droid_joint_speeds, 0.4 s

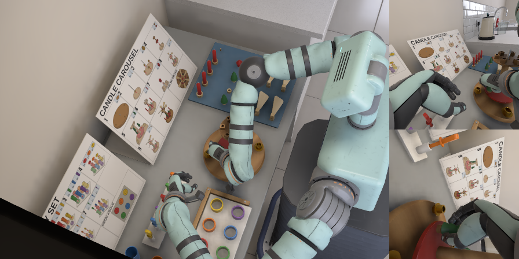R joints 95 -2 -107 83 110 -131 159, 394 25 877, -1 -54 -84, 97 -21 11, 21, tips 14 23 104, 18 56 105, 3 56 105. L joints 35 72 -36 110 125 -57 21, 424 199 991, -34 -51 -79, -84 55 1, 16, tips 13 -25 105, 18 -54 105, 3 -53 105. Torso joints 288. Base. Camera 105 699 2453, 23 -41 -89, -93 -35 -8

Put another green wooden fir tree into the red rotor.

[0.00, 0.00, 0.00, 0.00, 0.00, 0.00, 0.00, 0.59, -0.001, -0.007, 0.000, 0.000, 0.007, 0.001, 0.000, 0.009, 0.000, 0.00, 0.00, 0.00, 0.00, 0.00, 0.00, 0.00, 0.79, 0.000, 0.000, 0.000, 0.000, 0.000, 0.000, 0.000, 0.000, 0.000, 0.000, 0.000, 0.000, 0.000]
